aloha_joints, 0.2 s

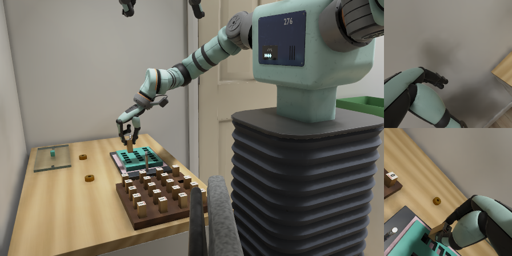R joints 33 53 -45 117 52 -90 89, 462 -214 79, -1 0 -100, 100 -4 -1, 3, tips 13 28 105, 13 51 106, 6 37 53. L joints 90 82 -59 110 110 -95 80, 499 266 402, 0 0 -100, -100 0 0, 81, tips 13 10 103, 18 -89 104, 3 -90 105. Torso joints 308. Base. Camera 638 670 350, -39 -89 -25, -92 40 -1
[1.562, 1.429, -1.035, 1.925, 1.912, -1.653, 1.397, 1.00, 0.013, 0.010, 0.103, 0.018, -0.089, 0.104, 0.003, -0.090, 0.105, 0.581, 0.922, -0.786, 2.034, 0.912, -1.569, 1.559, 0.04, 0.013, 0.028, 0.105, 0.013, 0.051, 0.106, 0.006, 0.037, 0.053, 0.308, 0.000, 0.000, 0.000]

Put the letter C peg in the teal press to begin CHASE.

[1.562, 1.430, -1.035, 1.925, 1.912, -1.653, 1.397, 1.00, 0.013, 0.010, 0.103, 0.018, -0.089, 0.104, 0.003, -0.090, 0.105, 0.552, 0.909, -0.801, 1.988, 0.843, -1.496, 1.526, 0.00, 0.014, 0.043, 0.100, 0.015, 0.036, 0.101, 0.005, 0.037, 0.053, 0.308, 0.000, 0.000, 0.000]
